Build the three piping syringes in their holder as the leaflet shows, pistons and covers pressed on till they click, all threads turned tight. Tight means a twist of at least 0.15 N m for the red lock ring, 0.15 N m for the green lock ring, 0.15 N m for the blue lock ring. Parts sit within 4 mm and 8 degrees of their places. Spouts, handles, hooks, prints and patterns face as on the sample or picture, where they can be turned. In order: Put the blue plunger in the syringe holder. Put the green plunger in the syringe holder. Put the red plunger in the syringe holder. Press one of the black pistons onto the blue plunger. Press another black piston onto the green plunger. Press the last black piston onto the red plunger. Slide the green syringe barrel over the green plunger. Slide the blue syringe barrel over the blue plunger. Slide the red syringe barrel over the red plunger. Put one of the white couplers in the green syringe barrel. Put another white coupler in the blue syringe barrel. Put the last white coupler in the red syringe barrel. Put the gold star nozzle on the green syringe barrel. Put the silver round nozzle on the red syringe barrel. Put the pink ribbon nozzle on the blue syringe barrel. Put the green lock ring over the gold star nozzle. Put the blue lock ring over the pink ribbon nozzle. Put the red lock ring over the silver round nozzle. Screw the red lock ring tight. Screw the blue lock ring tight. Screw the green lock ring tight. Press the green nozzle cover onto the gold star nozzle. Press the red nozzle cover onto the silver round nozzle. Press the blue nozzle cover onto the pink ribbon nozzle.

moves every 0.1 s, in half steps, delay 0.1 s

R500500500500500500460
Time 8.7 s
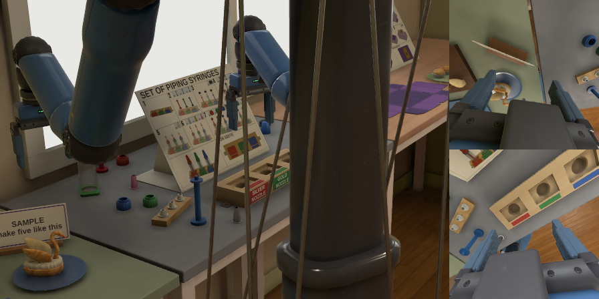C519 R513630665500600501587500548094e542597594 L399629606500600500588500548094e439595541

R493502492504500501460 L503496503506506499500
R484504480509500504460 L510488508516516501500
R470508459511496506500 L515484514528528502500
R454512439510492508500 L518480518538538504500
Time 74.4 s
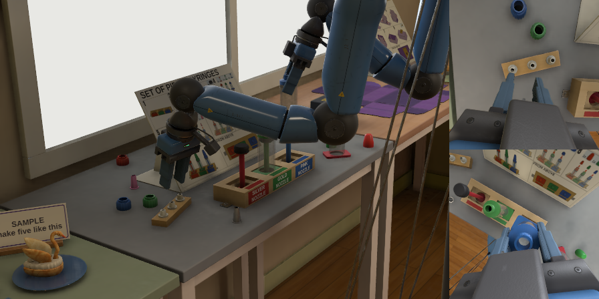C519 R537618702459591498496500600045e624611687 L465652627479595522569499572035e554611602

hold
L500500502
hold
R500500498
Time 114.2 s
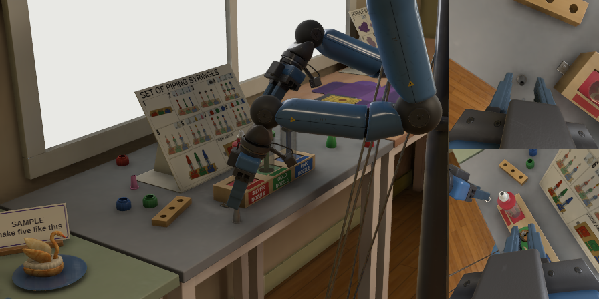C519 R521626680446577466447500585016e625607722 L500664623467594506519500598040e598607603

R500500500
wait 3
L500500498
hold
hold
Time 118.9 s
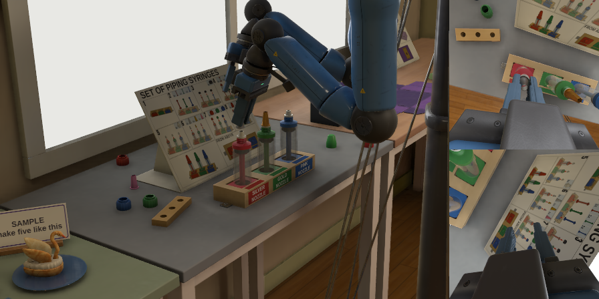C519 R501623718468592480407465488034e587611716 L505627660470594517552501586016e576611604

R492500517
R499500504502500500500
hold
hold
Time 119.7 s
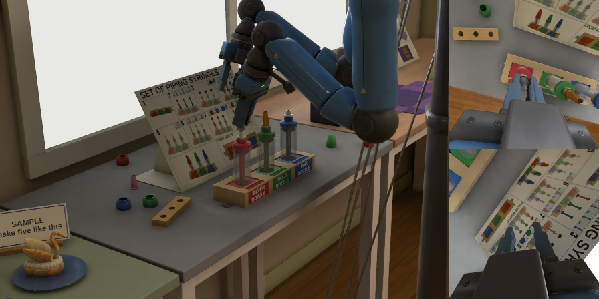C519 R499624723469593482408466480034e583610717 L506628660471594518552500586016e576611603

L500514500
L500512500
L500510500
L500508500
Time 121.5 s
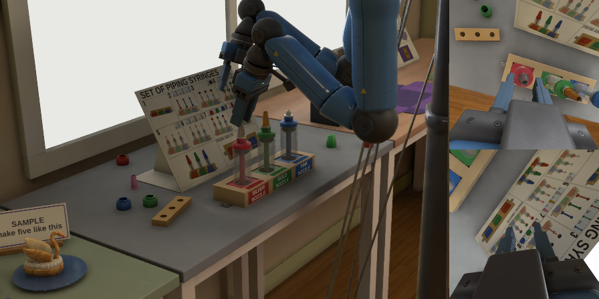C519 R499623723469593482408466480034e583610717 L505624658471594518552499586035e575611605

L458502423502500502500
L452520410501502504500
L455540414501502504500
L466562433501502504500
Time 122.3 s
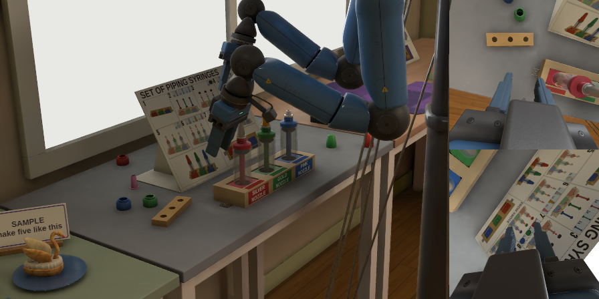C519 R499624723469593482408466480034e583610717 L491637633468592521553499585041e584610606

hold
L500500500
hold
B500501497
B500506490
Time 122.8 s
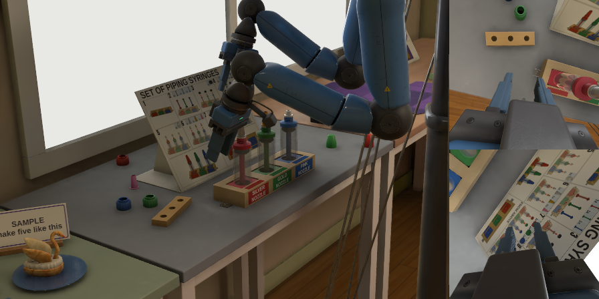C519 R499623723469593482408466480034e583610717 L491638633468592521553500585041e584610606

B501512479
B502518467
B502524456
B503529448
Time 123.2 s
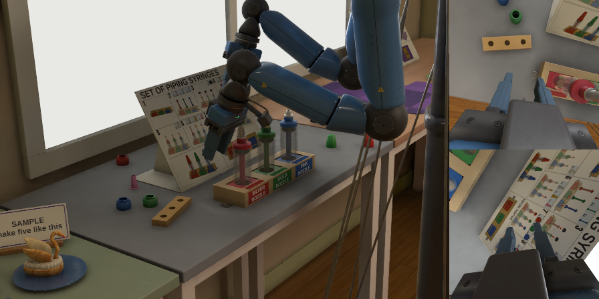C519 R502624725468593483407466486034e585610714 L489638636469592522558500581041e580610603

B503533440
B504536433
B505538429
B505540426
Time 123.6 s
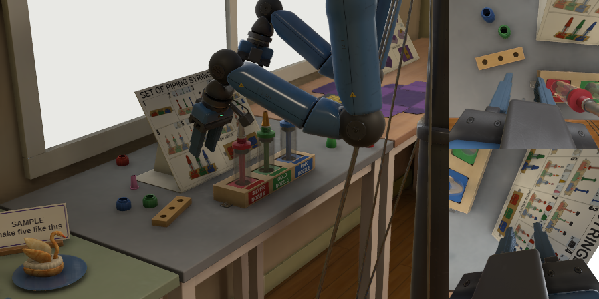C519 R511623729466593490406466503034e591610703 L481638643474592528572500569041e565610595

B505541424
B505541423
B505540425
B505538429
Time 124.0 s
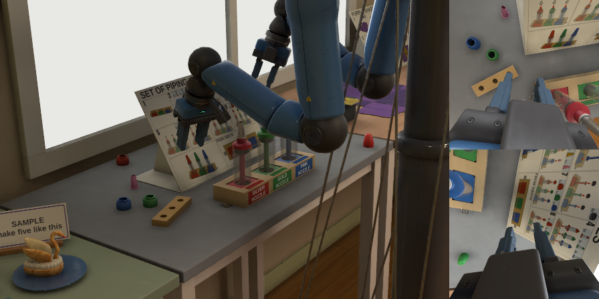C519 R524623732464593499410466528034e595610684 L473638657482592534588500548041e539610588

B504535435
B503532441
B503527449
B502522459
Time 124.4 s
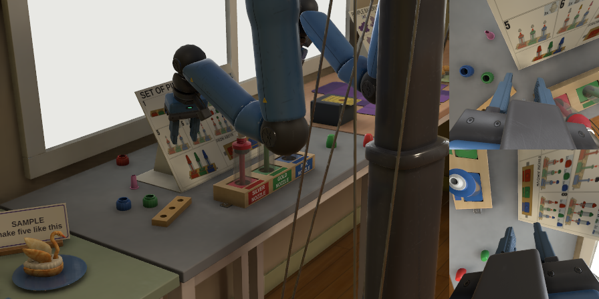C519 R533623732465593505416466543034e594610674 L470638667488592536595500532041e525610588

B501516469
B501511480
B501505491
hold
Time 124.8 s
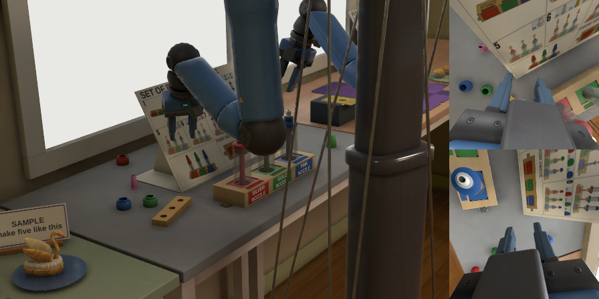C519 R538623731465593509421466551034e593610667 L469638673492592537598500522041e516610589

hold
hold
hold
hold
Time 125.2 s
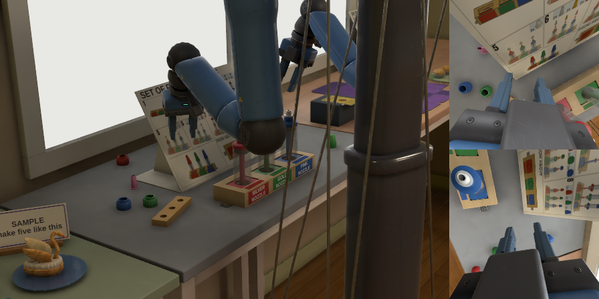C519 R539624732465593509421466551034e593610667 L469638674492592537598500522041e516610589

hold
hold
hold
hold
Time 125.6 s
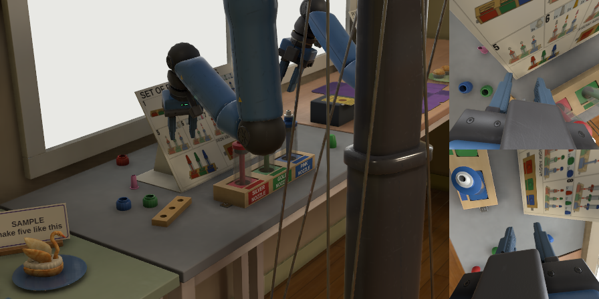C519 R538623731465593509421466551034e593610667 L469638673492592537598500522041e516610589

L486508491
L464518480502502500500
L436534467506502501500
L414546465510504502500
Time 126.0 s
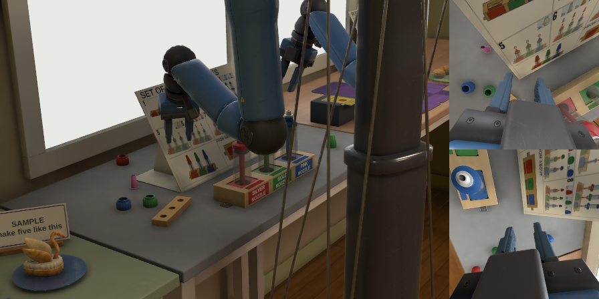C519 R539624731465593509421466551034e593610667 L465640671492592538598500521041e517610589

L406554488510506502500
L407556521510504502500
L417558553509504504500
L431556571509504504500
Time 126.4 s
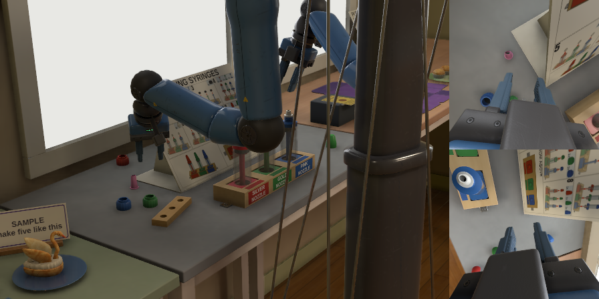C519 R538623731465593509421466551034e593610667 L443653670493589546598499518041e510611599

L455548558
L477536532503502503500
L493518513
hold
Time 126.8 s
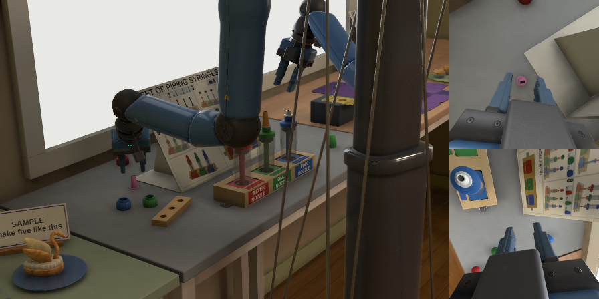C519 R538624732465593509421466551034e593610667 L435663681493587549599500515041e503611604

hold
L500500500
L500504502
L500518502
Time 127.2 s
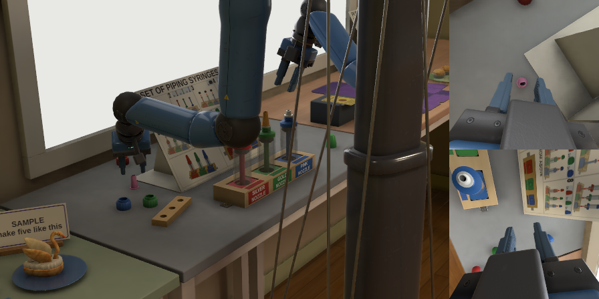C519 R539623731465593509421466551034e593610667 L435663681492586550599500515041e503611604

L500534500
L500538498
L500534498500500498460
L500520500
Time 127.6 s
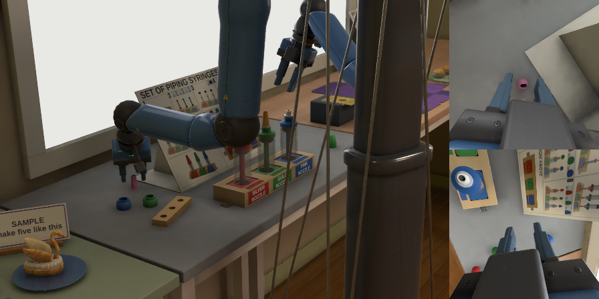C519 R538624731465593509421466551034e593610667 L435670681492587549599500515041e503611604

hold
hold
hold
hold
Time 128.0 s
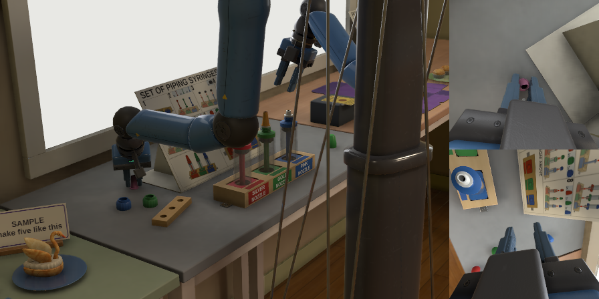C519 R538624731465593509421466551034e593610667 L435672681493587550599499515016e502611604

L502496498
L500480498
L500460500
L500426502
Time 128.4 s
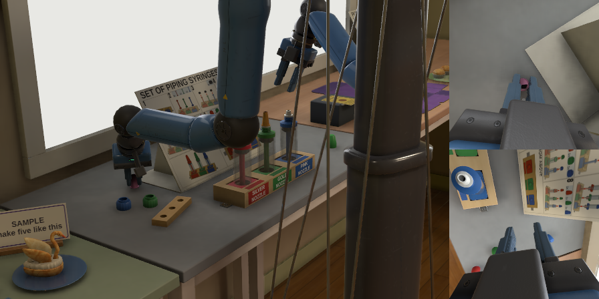C519 R538624731465593509421466551034e593610667 L435669681493587550599499515016e503611604

L500396500
L500382500
L500378500
L502378500
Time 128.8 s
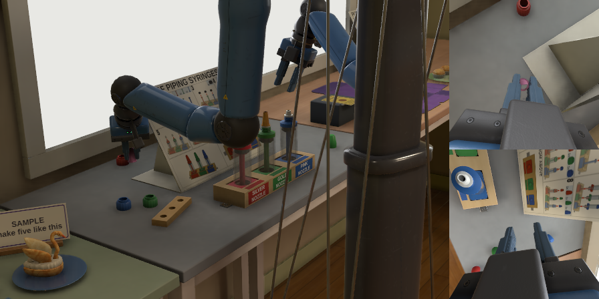C519 R538624731465593509421466551034e593610667 L435646681493586550599500515016e501611605

L504378501498504500500
L513380505498510502500
L527386508499518504500
L549398511506524510500
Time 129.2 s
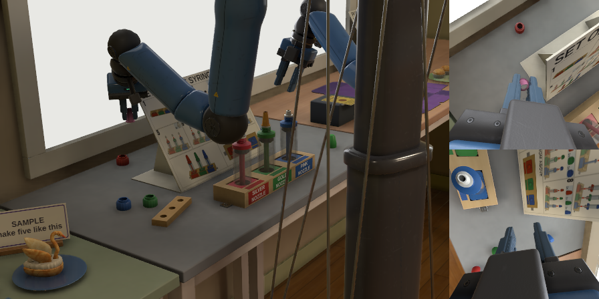C519 R538624731465593509421466551034e593610667 L437620681494587549599501510016e494610611

L570414515512526513500
L596442521510528510500
L613468525507530508500
L621494527502532502500
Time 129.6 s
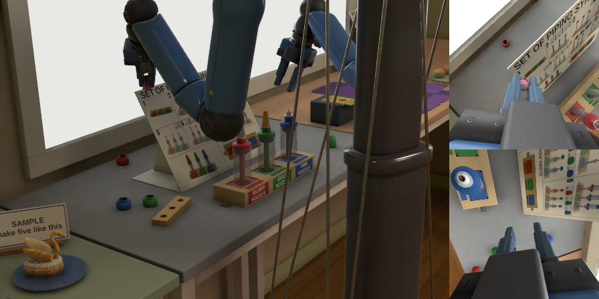C519 R538624731465593509421466551034e593610667 L454604685497583555599510491016e498610611

L623516525498534498500
L622526525495536495500
L622530525491536494500
L622532525489536494500
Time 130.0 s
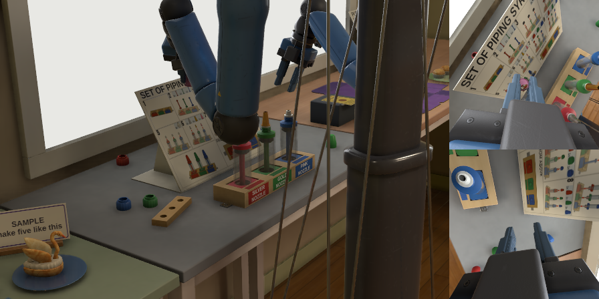C519 R538623731465593509421466551034e593610667 L481607691512585552594508466016e504611608

L622532525491536494500
L622532525491536494500
L622532525489536495500
L621532527495534497500
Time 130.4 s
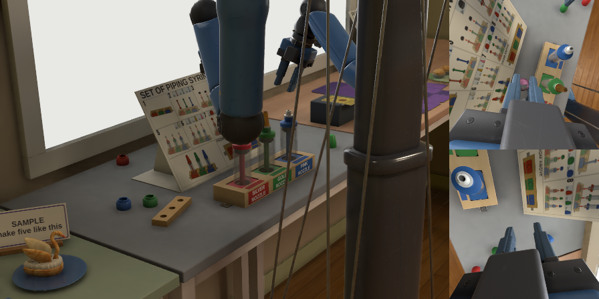C519 R538623731465593509421466551034e593610667 L504614695525587542583502445016e505611609

L619534526501532496500
L610536522503524495500
L596536519503516497500
L566532515502508498500
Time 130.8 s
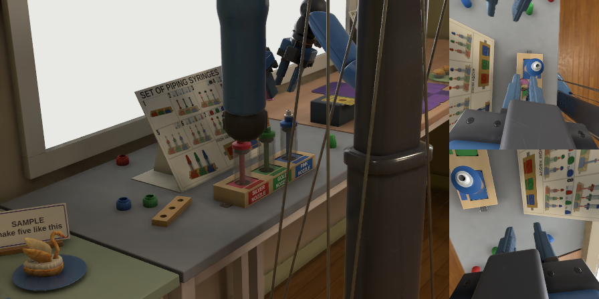C519 R538624732465593509421466551034e593610667 L530621701535587533569500428016e508611612

L537526508
L516516503500502498500
hold
hold
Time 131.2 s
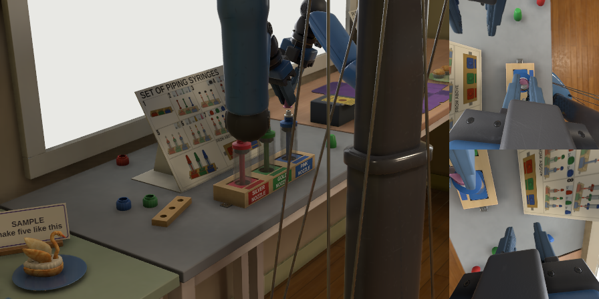C519 R538623731465593509421466551034e593610667 L540627703538587532566500425016e509611612

hold
L502504498
L505510497500498500500
L503514497
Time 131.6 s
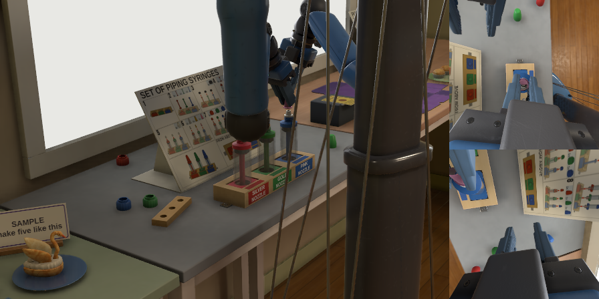C519 R538624731465593509421466551034e593610667 L540627702538587533566500425016e509611611

L500514498
L500514500
L500514500
L500512500
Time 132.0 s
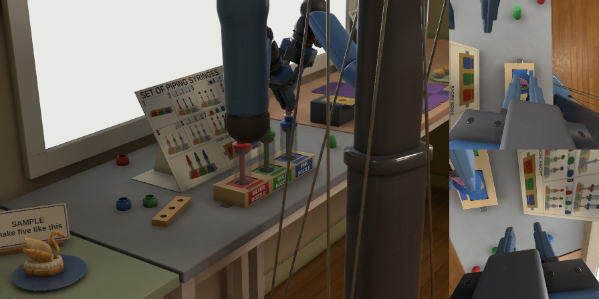C519 R538623731465593509421466551034e593610667 L540630702538587533566500425016e509611610

L500508500
hold
hold
L498502500500500500518
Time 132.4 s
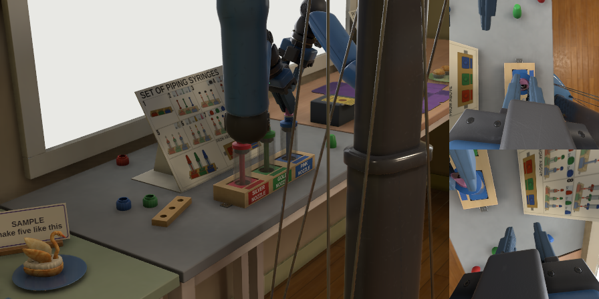C519 R538623731465593509421466551034e593610667 L540632702538587533566500425016e509611609

hold
L500502500
hold
hold
